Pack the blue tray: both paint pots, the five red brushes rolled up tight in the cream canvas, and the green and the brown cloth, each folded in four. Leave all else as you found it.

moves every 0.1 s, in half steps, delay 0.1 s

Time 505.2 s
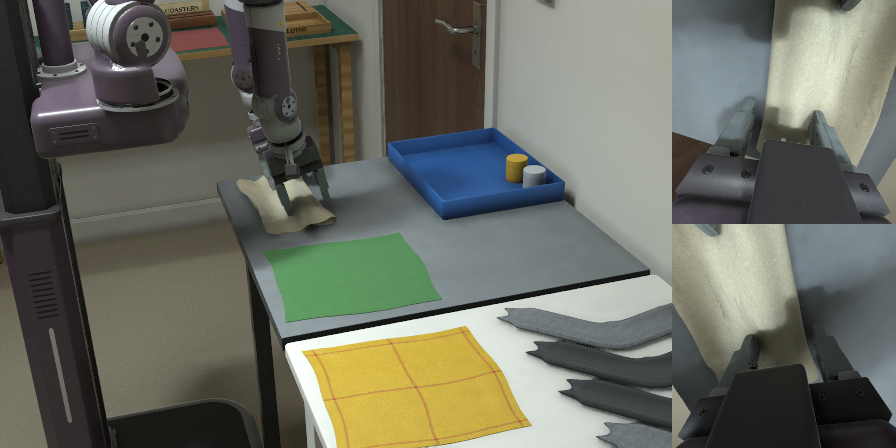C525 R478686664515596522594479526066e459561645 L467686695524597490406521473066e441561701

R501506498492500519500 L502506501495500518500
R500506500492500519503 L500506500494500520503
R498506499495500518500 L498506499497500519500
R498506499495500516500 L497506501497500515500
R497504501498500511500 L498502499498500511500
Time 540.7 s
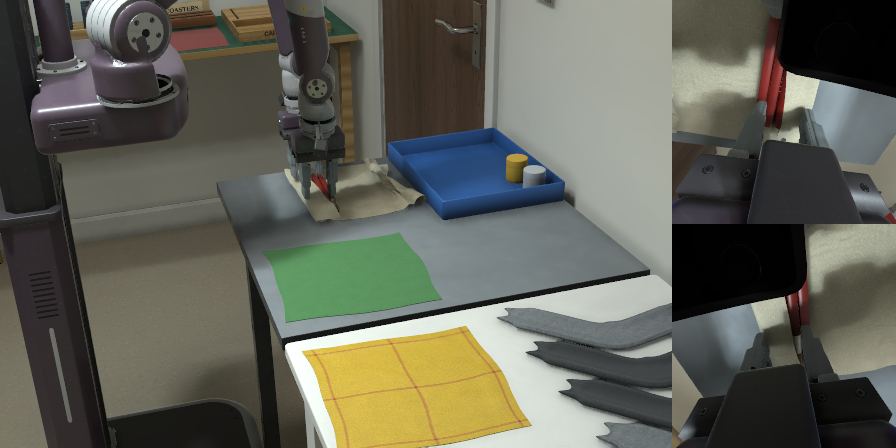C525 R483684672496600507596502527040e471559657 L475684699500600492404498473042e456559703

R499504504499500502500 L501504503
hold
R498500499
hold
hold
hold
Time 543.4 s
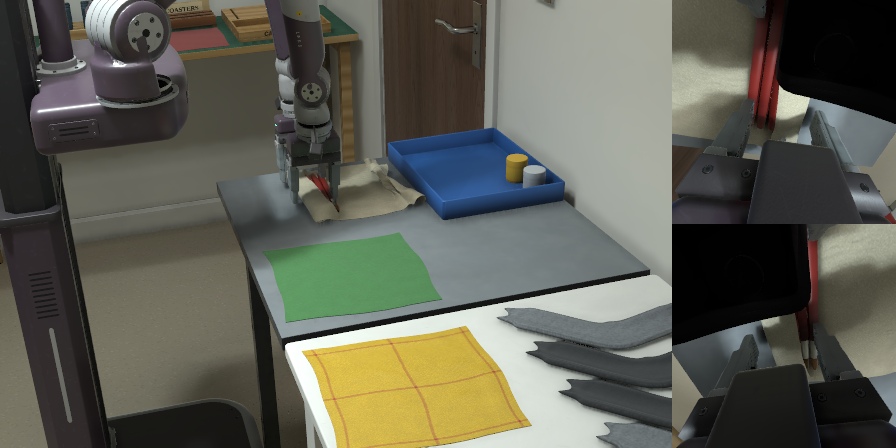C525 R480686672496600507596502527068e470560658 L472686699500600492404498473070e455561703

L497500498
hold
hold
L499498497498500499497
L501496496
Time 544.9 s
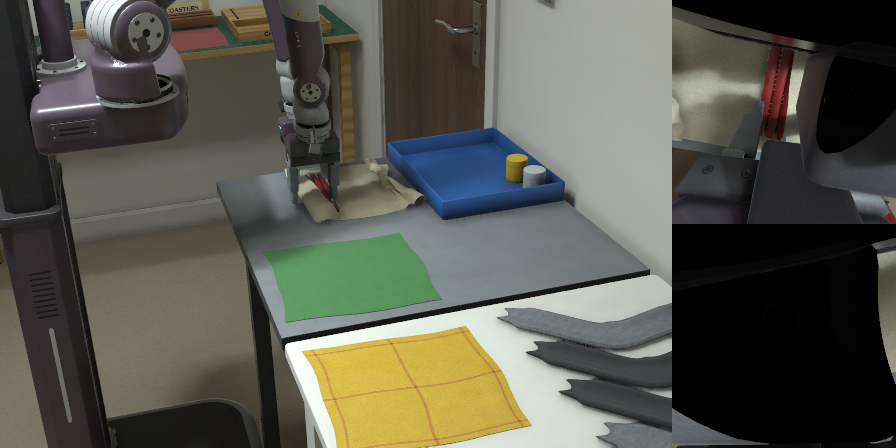C525 R480686672496600507596502527068e470560658 L477685696506600492404504473048e453561701

hold
hold
hold
L498500499
hold
hold
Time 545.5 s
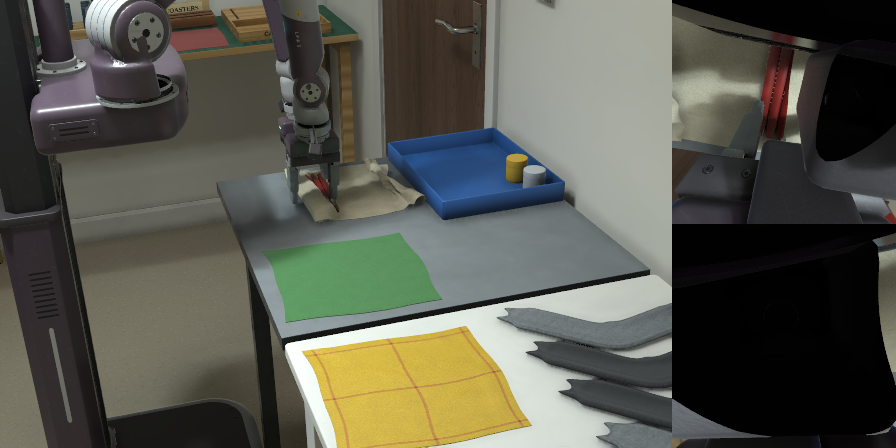C525 R480686672496600507596502527068e470560658 L477685696506600492404504473048e453561701

hold
R497502501
hold
hold
L496502499
L492500497
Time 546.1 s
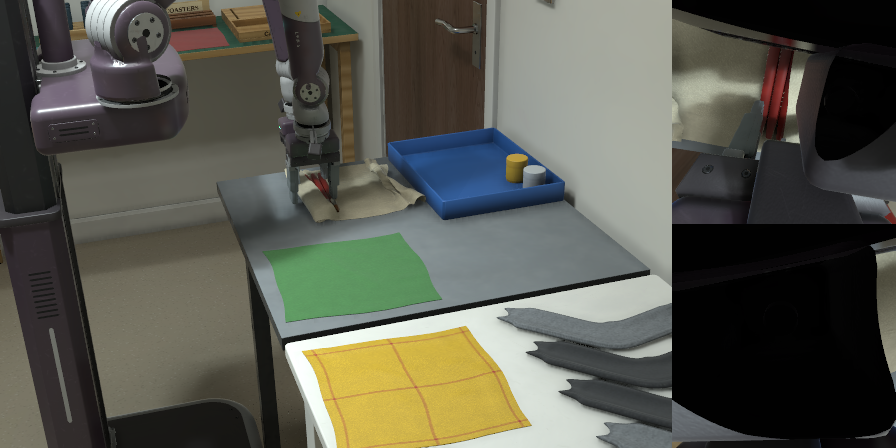C525 R480686672496600507596502527068e470560658 L477685696506600492404504473048e453561701

L491500496
L489502498
L488500497
L488500497
L489502498
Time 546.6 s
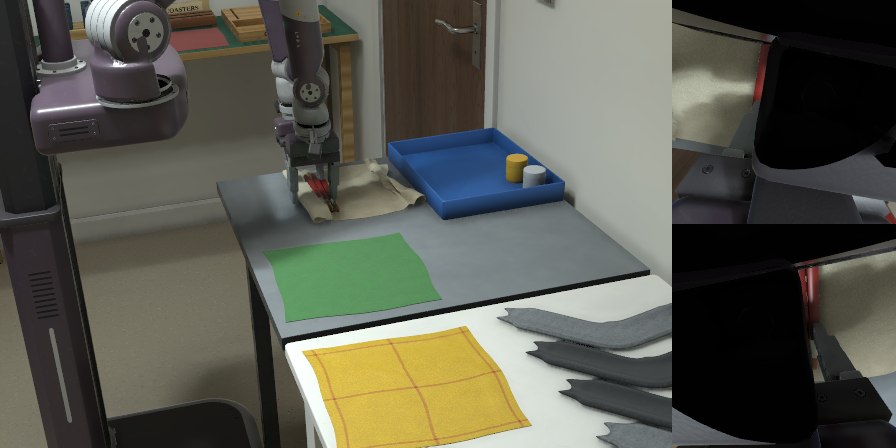C525 R480686672496600507596502527068e470560658 L474685695506600492404504473048e451561700

L491500496
L491498496
L489500498
L489500498
L491500496
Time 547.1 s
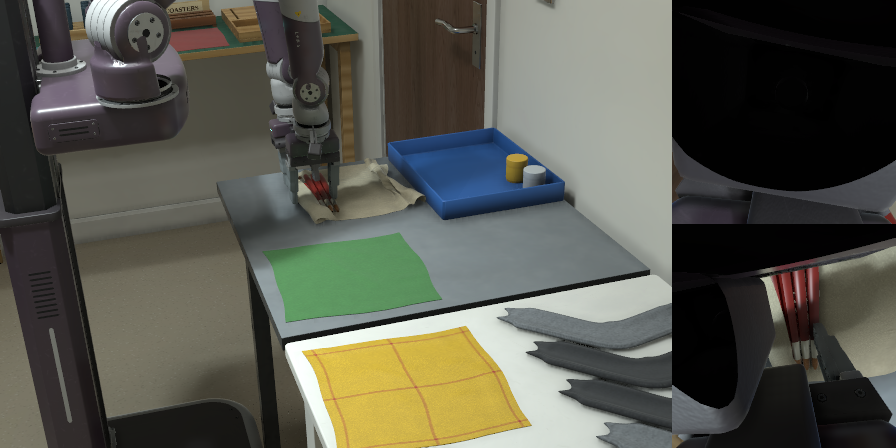C525 R480686672496600507596502527068e470560658 L472686695506600492404504473048e449561700

L494500498
hold
hold
L498500499
hold
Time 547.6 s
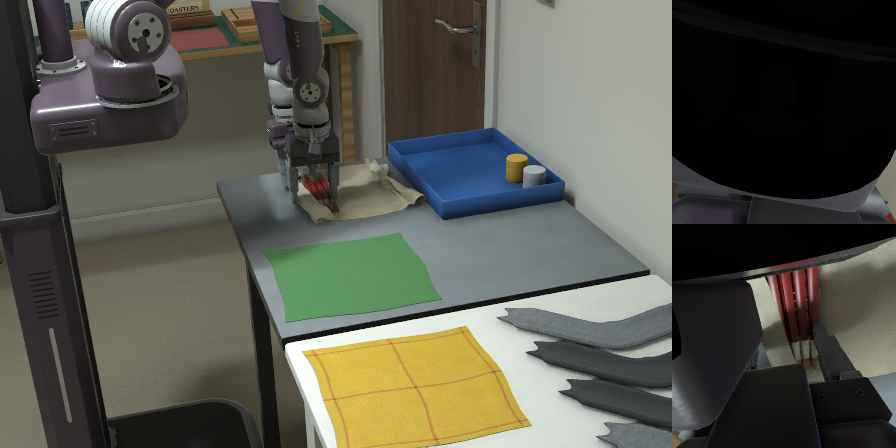C525 R480686672496600507596502527068e470560658 L471686695506600492404504473048e448562699

hold
hold
R497498501502500501497 L498498499500500500497
R497496501500500500493 L498494499502500501493
R497490498501500498500 L498488499501500503500
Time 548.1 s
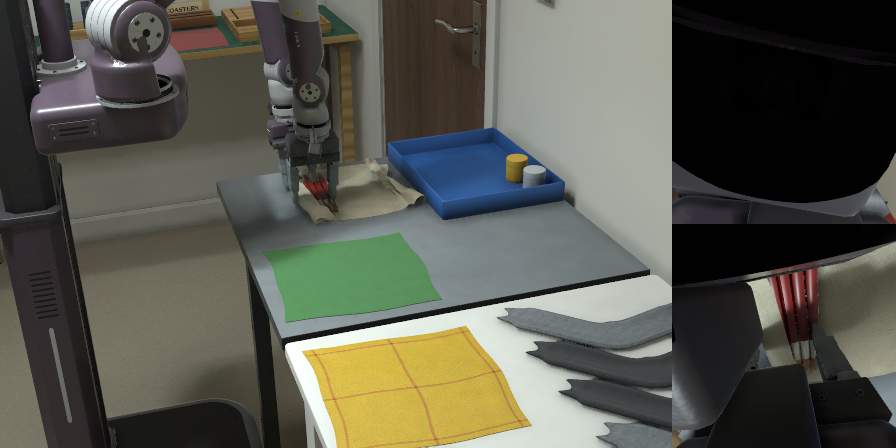C525 R480686672496600507596502527061e469560658 L471685694506600493404504473041e449561699

R498484496502500494482 L497484501501500503488
R494484491502500494500 L491486499
R488490485501500496481 L487490498503498499489
R486494481501500496500 L485494497
R485496479501500496485 L485494497502500497490
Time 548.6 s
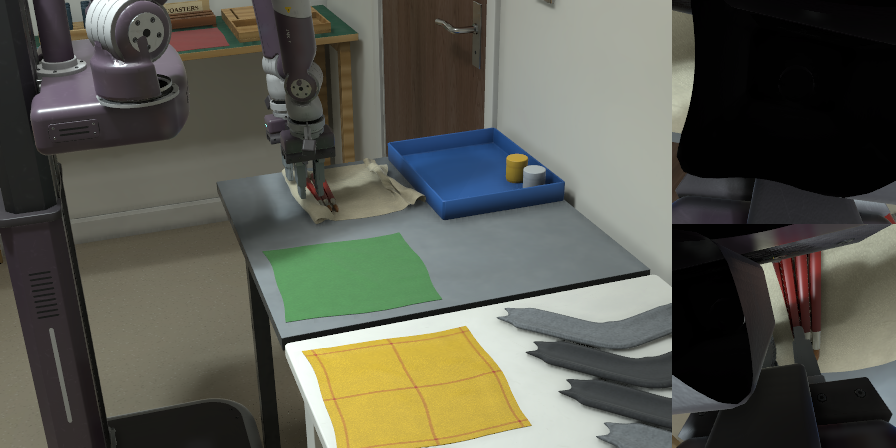C525 R478683670500600508596497527024e465557655 L469683694505600494404503472018e449558698

R485498479 L485498497
R486502481499500497500 L485502497502500497500
R490510489501500496500 L489510498502500497500
R493518496 L494516498501500496500
R495520497501500498500 L496520499
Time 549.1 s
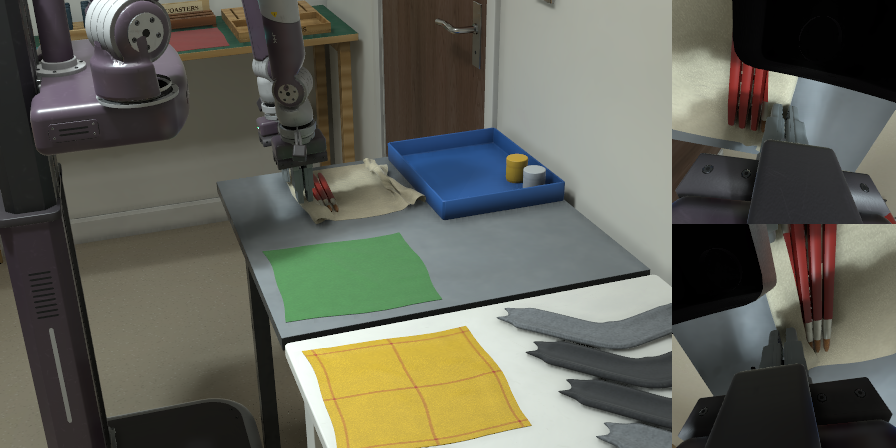C525 R476685666503600509596495527007e461559651 L467685694508600495404507473006e444560698

R498518499501500498503 L498518499500500500503
R498514499501500498503 L498512499500500500503
R497518501500500500496 L498514499500500500497
R500518500
hold
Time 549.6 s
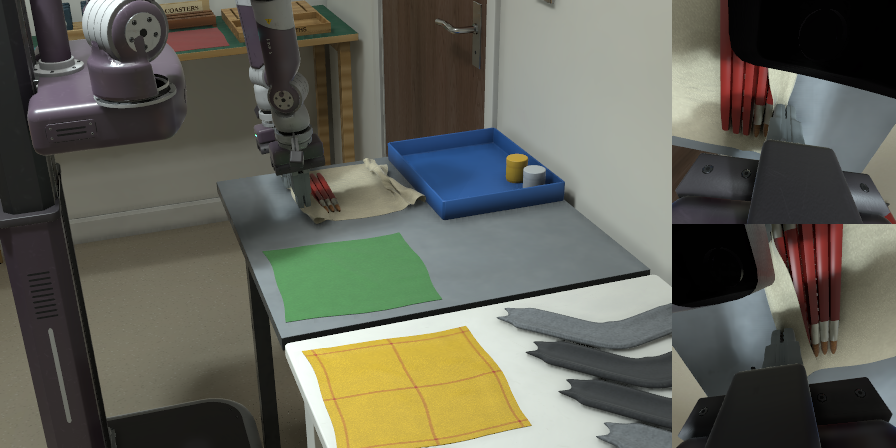C525 R476686666506599509596492527002e459561650 L466688694509600496404507473000e444563697

hold
hold
hold
hold
hold
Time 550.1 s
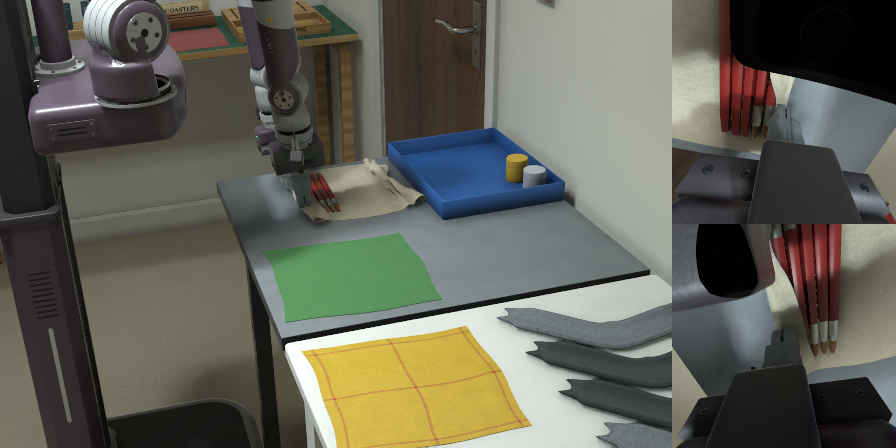C525 R476686666506599509596492526002e460561650 L466688694509600495404507473000e444563698

hold
hold
hold
R498514499
R498512499
